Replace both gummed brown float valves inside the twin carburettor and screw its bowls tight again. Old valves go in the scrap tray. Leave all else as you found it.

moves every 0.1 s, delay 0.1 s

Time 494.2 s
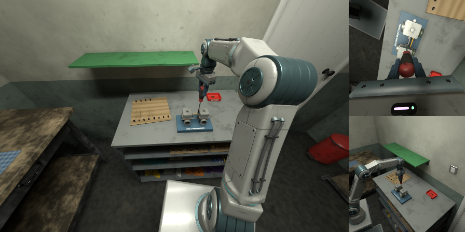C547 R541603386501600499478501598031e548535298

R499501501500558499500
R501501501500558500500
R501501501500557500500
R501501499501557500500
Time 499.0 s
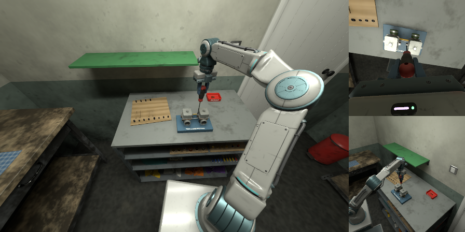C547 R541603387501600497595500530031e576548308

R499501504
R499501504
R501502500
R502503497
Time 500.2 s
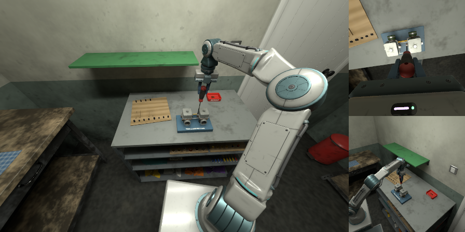C547 R541603387499600498599501486031e574545306

R500501499500559499500
R501501498500559500500
R501501500499558500500
R500501500499558500500e488493496
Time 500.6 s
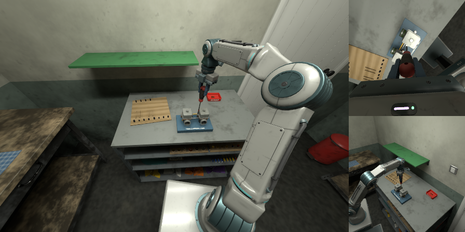C547 R542603386498600500553500415031e568541302

R500501499499558500500
R500501498500558500500
R499501498500559500500
R499501498500559500500
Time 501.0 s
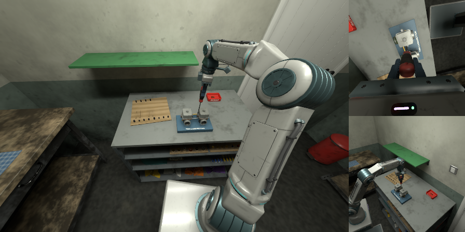C547 R542603386498600501471500404031e562538300

R499501500499558500500
R498501501499558500500
R498501499500558500500
R498501498501555500500e492498497
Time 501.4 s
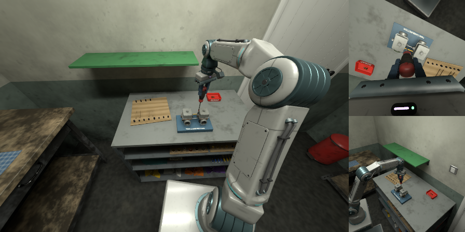C547 R541603385500600500409500459031e556536298

R498501501500535500500
R500501502499514501500
R501501501500503501500
hold
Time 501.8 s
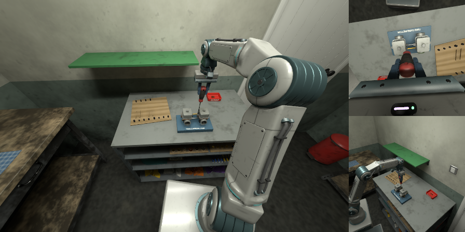C547 R541603385500600501400500501031e554535298

R499501499501499500500
R500501501500495500500
R500500500500491500500
R500496500500493500500
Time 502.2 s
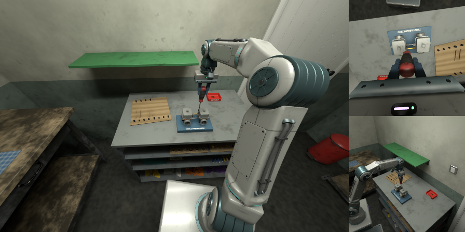C547 R541603385500600501400500496031e554535298

R500493500
R500492500500499500500
R500493500
R500486500
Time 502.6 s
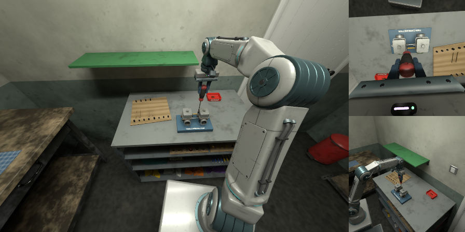C547 R541601385500600501400500492031e554535297

R501477500500498500500
R507473501500490500500
R513474502500479500500
R520483502500466500500
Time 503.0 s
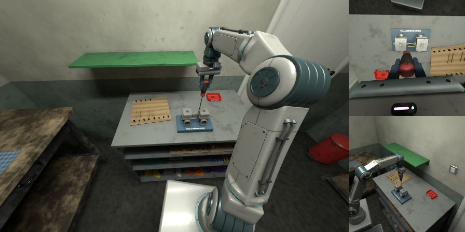C547 R543591385500600501402500482031e554535297

R526493502500456500500
R528500502500451500500
R528503502500452500500
R523512502500461500500
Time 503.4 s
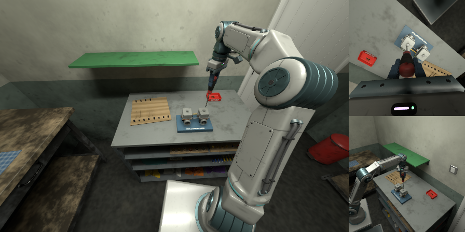C547 R555589386499600500439500421031e561537298

R518522502500472500500
R510527501500485500500
R503525500
R500515499
